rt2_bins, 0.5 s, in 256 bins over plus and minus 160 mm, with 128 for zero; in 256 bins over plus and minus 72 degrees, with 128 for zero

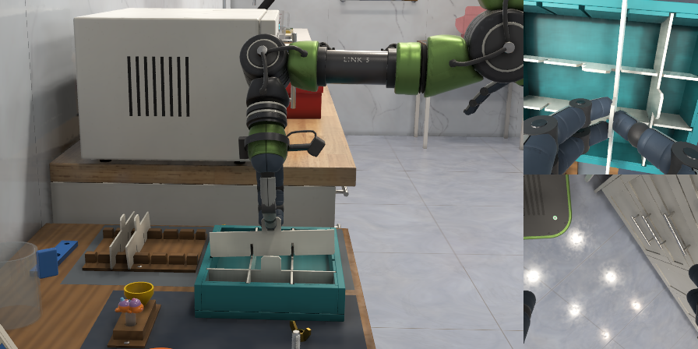R 195 -211 191, 34 3 -94, 94 8 34, 126, tips 0 -75 146, 12 74 147, -12 74 147. L 305 407 116, 3 -11 -99, -60 79 -10, 0, tips 0 8 144, 12 -6 146, -12 -6 146. Base. Camera -370 1245 470, 62 -74 -25, -77 -64 1

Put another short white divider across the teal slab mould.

0 128 128 128 128 128 128 0 128 128 128 128 128 128 128 128 128 129 129 121 129 127 128 255 128 128 128 128 128 128 128 128 128 128 128 128
